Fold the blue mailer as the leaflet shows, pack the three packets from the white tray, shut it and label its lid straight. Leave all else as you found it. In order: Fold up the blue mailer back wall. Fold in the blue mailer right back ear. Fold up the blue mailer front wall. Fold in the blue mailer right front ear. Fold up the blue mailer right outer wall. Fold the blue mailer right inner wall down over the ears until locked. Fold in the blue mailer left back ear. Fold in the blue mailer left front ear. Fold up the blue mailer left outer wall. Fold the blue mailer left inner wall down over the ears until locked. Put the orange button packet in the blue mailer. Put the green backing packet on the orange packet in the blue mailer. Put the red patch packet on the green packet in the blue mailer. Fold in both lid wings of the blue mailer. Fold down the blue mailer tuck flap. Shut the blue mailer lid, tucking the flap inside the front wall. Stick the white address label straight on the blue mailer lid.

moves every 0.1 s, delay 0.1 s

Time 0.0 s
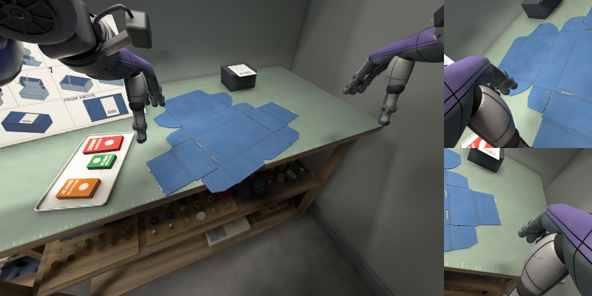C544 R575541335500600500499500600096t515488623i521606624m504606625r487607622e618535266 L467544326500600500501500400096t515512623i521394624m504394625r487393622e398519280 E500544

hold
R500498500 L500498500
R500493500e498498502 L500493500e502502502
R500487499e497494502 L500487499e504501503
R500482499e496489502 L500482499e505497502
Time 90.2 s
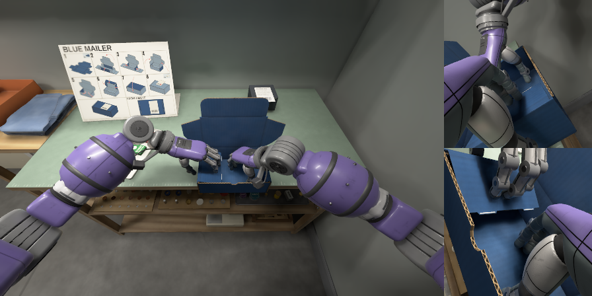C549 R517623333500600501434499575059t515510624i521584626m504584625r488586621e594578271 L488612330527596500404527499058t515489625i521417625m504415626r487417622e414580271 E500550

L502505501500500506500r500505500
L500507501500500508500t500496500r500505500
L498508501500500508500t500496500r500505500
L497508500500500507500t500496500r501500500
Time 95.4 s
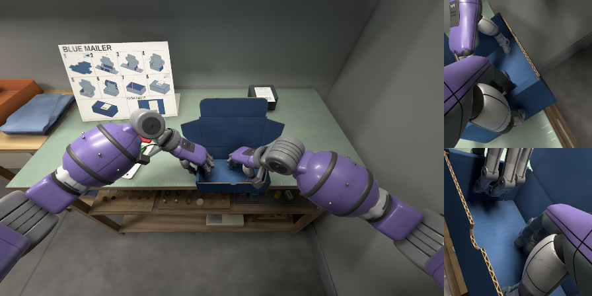C549 R517623333499600501434499575059t515511624i521585626m504585625r488586621e594578271 L480617330494600500400494499012t516448620i521422625m504421625r488421621e413575276 E500550

L500498501t502480490i499515497m500507498
L500497501r500503500
L500497501t502482491i500512498m500505499r500504500
hold
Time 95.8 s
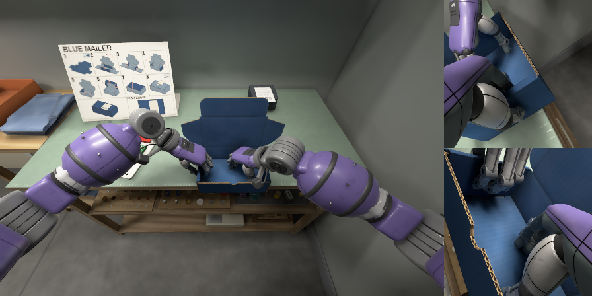C549 R517623333499600501434499575059t515510624i521585626m504584625r488586621e594578271 L480616330494600500400494499005t516445620i520426624m504425624r488424621e412574276 E500550

L500497500
Lt502481490r500504499
L500498501i500513498
Lm501506499
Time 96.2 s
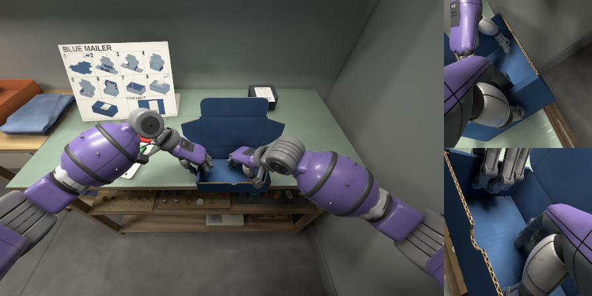C549 R517623333499600501434499575059t515510624i521585626m504584625r488586621e594578271 L479616330494600500400494499005t516444621i521425625m504424625r487425621e412574276 E500550

L500499501i500514497
L500503500t503480490
L500509500
L500513500
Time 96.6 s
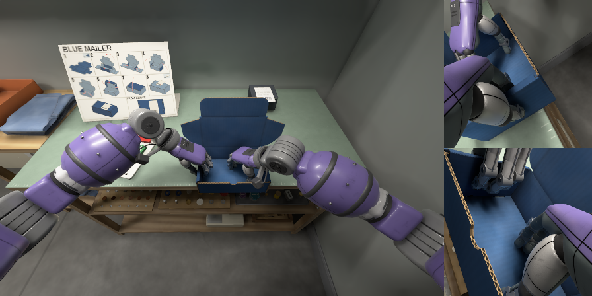C549 R517623333500600501434499575059t515511624i521585626m504585625r488586621e594578271 L480617330495600501400495499004t516445622i521426625m504425625r487425621e412575276 E500550

L499517500t502479488
L499516500
hold
hold
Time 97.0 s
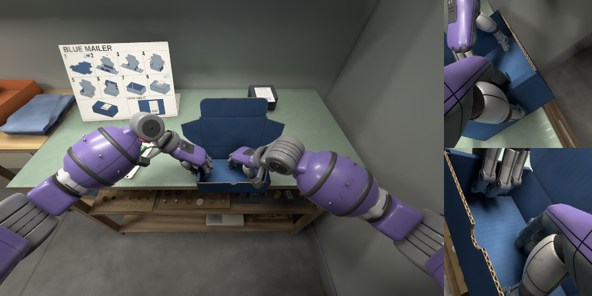C549 R517623333500600501434499575059t515511624i521586626m504585625r488586621e594578271 L480619331496600501400496499004t516445622i521426625m505426625r487426621e413576276 E500550

Rt500498500m500501500 Lt502486493i500509498m500504499r500502500
Rt500496500i500501499m500502500r500501500 Lt500498499i500502500m500501500r500501500
Rt500493500i500504499m500505500r500504500 Lt500501500i500499500m500499500r500499500
Rt500492501i500505500m500506501r500505500 L499509499t500501500i500498500m500498500r500498500
Rt500491501m500506501 Lt500501499i500498500m500497500r500497500
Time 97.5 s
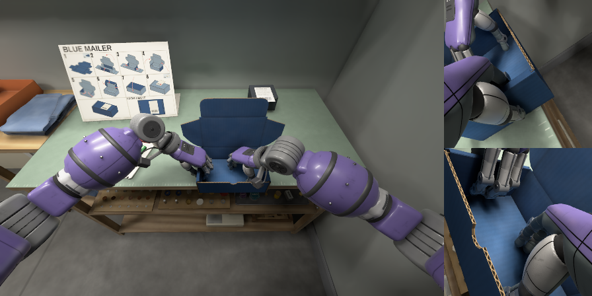C549 R517623333500600500434500575060t515511624i521587625m504585625r488589621e594578271 L480620330495600501400495499007t516447622i521425625m505425625r487425621e413576275 E500550

Rt499489501i500504501m500507501 Lt500502499i500498500m500497500r500497500
Rt499488500i500501500m500507501 Lt500513500i500492501m500493501r500493500
Rt499487499m500507500 Lt500523501i500485500m500488500r500488500
Rt499487498 Lt500530503i499480500m500484501r500484500
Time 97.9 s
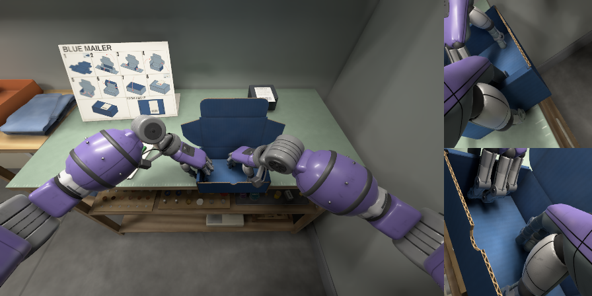C549 R517623333500600500434500576069t515507625i521592626m504589625r488591621e594578271 L479621330494600500400494499019t516453622i521419625m504419625r487419621e413576275 E500550

Rt500491499m500504501 Lt499534502i499483500m500482500r500483500
Rt500505501i500496501m500499501 Lt499529501i500486499m500484500r500486500
Rt501515501i500493501m500496501 Lt499520500i500494500m500491500r500492500
Rt501524500i500489500m500494500 Li500499500m500498500
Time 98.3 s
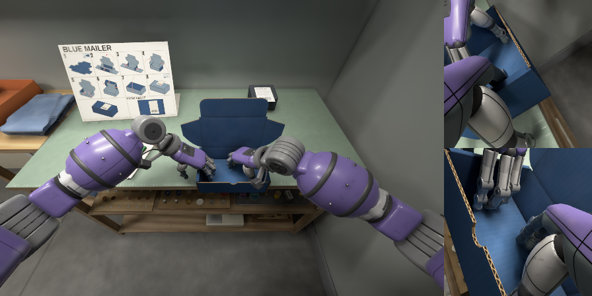C549 R517623333500600501434499575079t515497624i521592626m504590625r488591621e594578271 L479621330494600500400494499078t515491624i521397625m504398625r487400621e413576275 E500550

Rt502533498i500483500m500492500 Li500503501m500502500r500501500
Rt501528498i500486500 Li500504501m500504500r500503500
Rt501517499i500492500m500499500 Li500505500m500504500r500504500
Rt500499500i500498500m500503500 Li500505500m500505500r500504500
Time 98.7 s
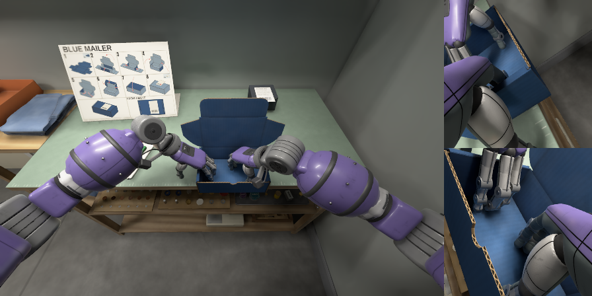C549 R517623333500600501434500575043t516524624i521583626m504583625r488591621e594578271 L479621330494600500400494499082t515497624i521400626m504400625r487400621e413576275 E500550

Rt500487501i500503500m500505500 Li500504500m500505500r500504500
Rt499485501i500504500 Li500504500m500505500r500504500
Rt499484501i500505500m500503500 Li500504500m500504500r500505500
R502508498t499485501i500506500 Li500504500m500504500
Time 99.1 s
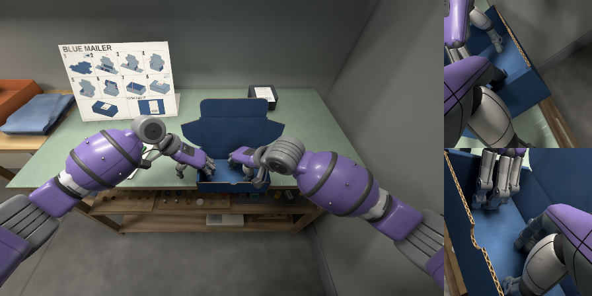C549 R517623333499600501434499575049t516521623i521583625m504588625r488591621e594578271 L479621330494600500400494499077t515497624i521406626m504406625r487405621e413576275 E500550

Rt499487501m500502500 Li500503500
Rt500488501i500506500
Ri500506500
R502505498t500489501 L501497501
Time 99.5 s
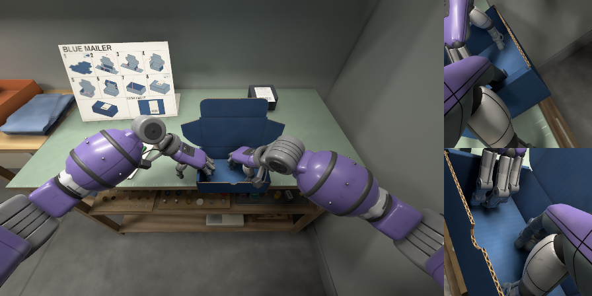C549 R517623333500600500434500575057t515515624i521585625m504590625r488591621e594578271 L479621330494600500400494499073t515497624i521409626m504409625r487408621e413576275 E500550

R502498498 L503490501
R503488498i500503500 L505481500500500499500
R504478499t500496500m500501501 L506471499500500498500
R505472498t500498499i500501500 L505464497499500497500
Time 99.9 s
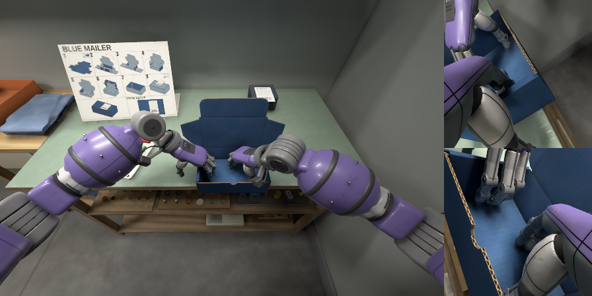C549 R518619332501600500434501576069t515505625i521590625m504590625r488591621e595577271 L481615330495600500400495499073t515497624i521409626m504409625r487408621e412574276 E500550

R507469497i500501500 L504461497499499496500
R510467496499501501500e512484504 L503466497497497494500
R511466495499502503500e515483502 L500479497494492492500
R512467495498503505500 L498489497491488490500
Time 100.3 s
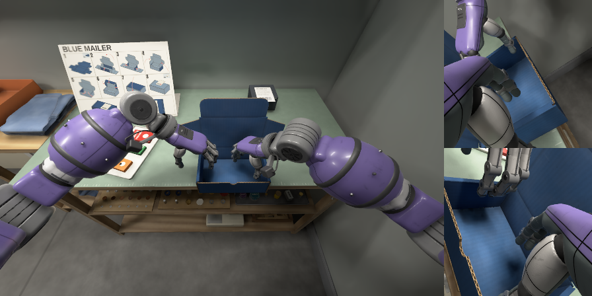C549 R521606331499600499435500576072t515503624i521591625m504591626r488591621e600570273 L483600328503600498400503495073t515497624i521409626m504409625r487408621e410571277 E500550

R513472494496505508500 L497496497490487490500
R512477495496506511500 L498497498490486490500
R510486495495506513500 L498499497490486490500
R508493495495506513500 L497498496490487490500
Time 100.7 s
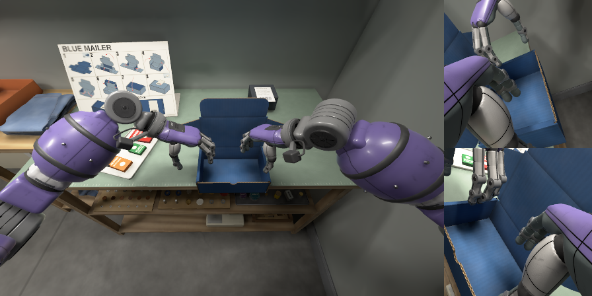C549 R526594328486599495441496581072t515503624i521591625m504591626r488591621e607566268 L482597327519597486405515474073t515497624i521409626m504409625r487408621e407574272 E500550

R508496496495507513500 L497498497490487490500
R507498496495507514500 L497498497490486490500
R507499496495507514500 L497498496490486490500
R506499496495507513500 L497498496490487490500
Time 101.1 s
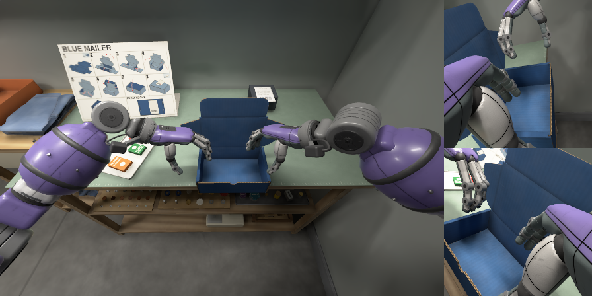C549 R528592326466593490451491587072t515503624i521591625m504591626r488591621e613565260 L482596325537590477415523453073t515497624i521409626m504409625r487408621e404576264 E500550

R506499496495507514500 L497499496490486490500
R506500496495507514500 L498499496490486490500
R506500496495507514500 L498498496490487490500
R506500496496507513500 L497498496490487491500
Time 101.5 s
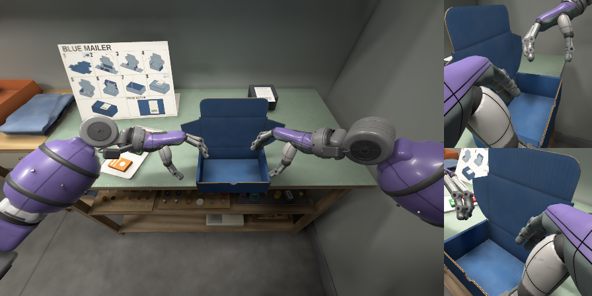C549 R530591324447584488462489592072t515503624i521591625m504591626r488591621e616563252 L481595323555579474430527433073t515497624i521409626m504409625r487408621e402578256 E500550

R506500495495507513500 L497499495490486490500
R505500495495507513500 L498499495490487490500
R506500496495507514500 L498499495490487490500e494500479
R506500496495507514500 L498499495490486490500
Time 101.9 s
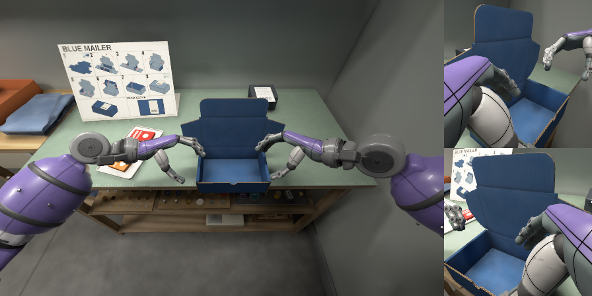C549 R532590322430570489475490596072t515503624i521591625m504591626r488591621e619561245 L481593321571566476449524417073t515497624i521409626m504409625r487408621e399579247 E500550

R506500495496507513500 L498498495490486490500
R505501495496507514500 L498499495490486490500
R505501496495507514500 L498499495490486490500
R504502497495506514500 L499499495490487490500
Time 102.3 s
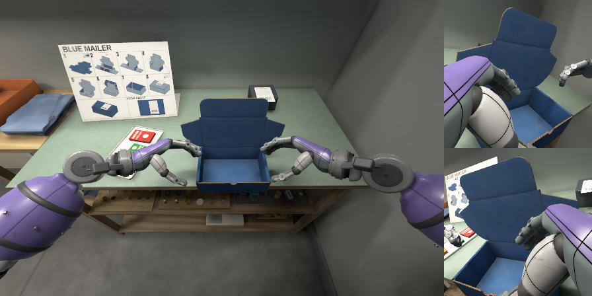C549 R534590321416554493487492599072t515503624i521591625m504591626r488591621e620561238 L480592319584551484471517406073t515497624i521409626m504409625r487408621e398580238 E500550

R502504497495506513500 L500499496490487490500
R500508499495506512500 L503502497490487491500
R497511502496506511500 L507506501491487491500
R494514505498504508500 L513510505492489492500
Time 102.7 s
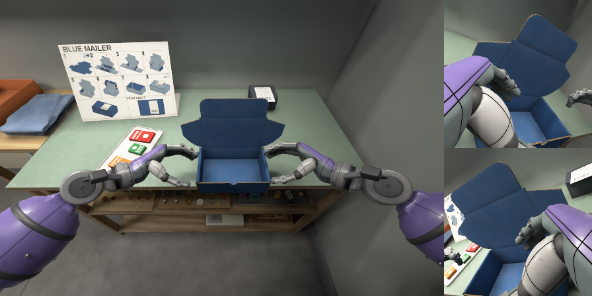C549 R534592320407537498497498600072t515503624i521591625m504591626r488591621e616568233 L481592318593537495492505400073t515497624i521409626m504409625r487408621e398581231 E500550

R492518507499503505500 L519516511495494495500
R492519507499501502500 L519518513
R494519505 L513519509500499500500
R497515502 L505517504
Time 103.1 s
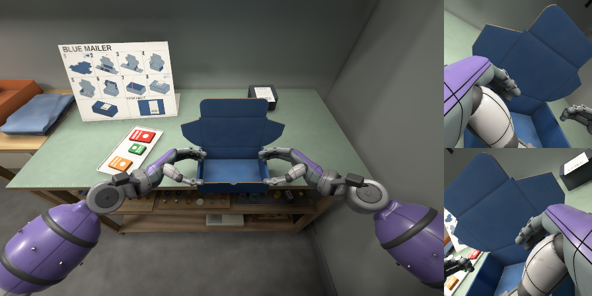C549 R531599323405531500500500600072t515503624i521591625m504591626r488591621e610577233 L489598323595531500500500400073t515497624i521409626m504409625r487408621e406587234 E500550

R499511500 L501513500
R500508500 L500508500r500501500
R500508500 L500509500
R500509500 L500510500r498501501
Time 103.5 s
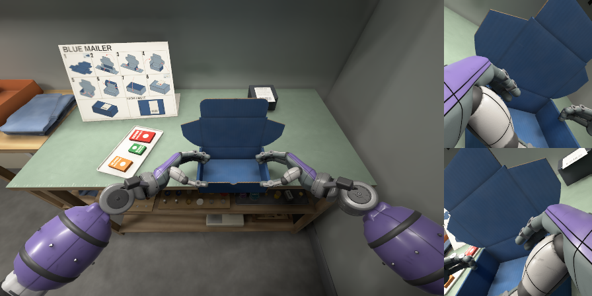C549 R531603324405531500500499600072t515503624i521591625m504591626r489591621e607580232 L489602324595531501501501400073t515497624i521409626m504409625r490408621e407589234 E500550

R500510500 L500512500
R500511500r495500501 L500513500r495500501
R500513501 L500515500r493500501
R500514501r492499501 L500515499
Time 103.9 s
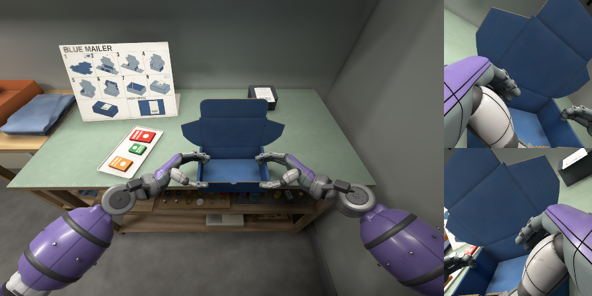C549 R531604324405531501500497600072t515503624i521591625m505591626r493592621e605582232 L489604324595531502501504400073t515497624i521409626m505409625r494408621e408589234 E500550

L500514499r490501501
Rr490499501
Rr489498501 Lm498501500r488503501
Rr488498501
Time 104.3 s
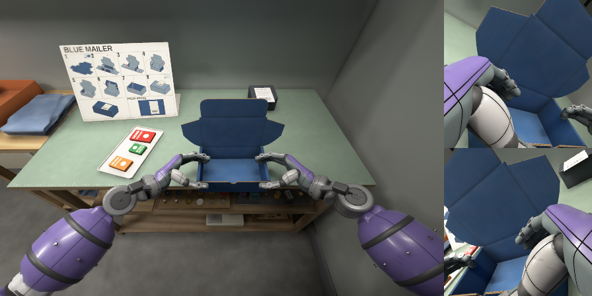C549 R531605324405532502500495600072t515503624i521591625m505591626r494592621e605583232 L489605324595532503501506400074t515497624i521409626m506408625r494407621e408590234 E500550

R500509500 L500508501r487503500
R500503501r487498500e509492505 L500498501r486504500
R501497501 L499488500
R502492501r488498500 L496480498r490503500
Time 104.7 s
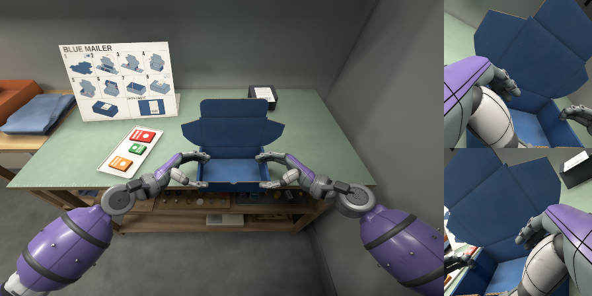C549 R531603324405532501500496600072t515503624i521591625m504591626r488590621e607580232 L489601324595532502501503400073t515497624i521409626m504409625r485409621e406588234 E500550

R502488500 L489476496496500501500r494503500
R503485499r493499500 L481479494499500507500r499500500
R506485497r498500500 L477485494500501513500r506498500
R512486493r504501500 L478492497501502517500r508497500
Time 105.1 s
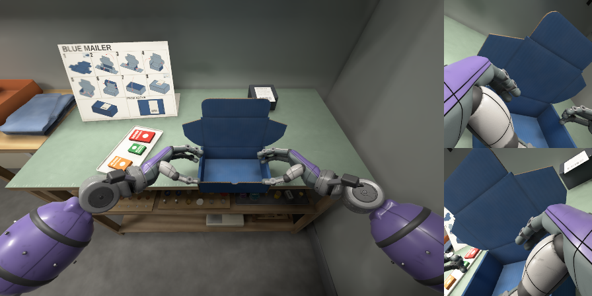C549 R532597323405531500500499600072t515503624i521591625m504591626r479589621e612575233 L482593321591541501500501400073t515497624i521409626m504409625r481411621e399581233 E500550

R516489488r507502500 L483497500501503518500
R520491486 L484498501501503519500r503499500
R522493484500499500500r505501500 L484498501502503520500
R524497482 L484499501502503520500
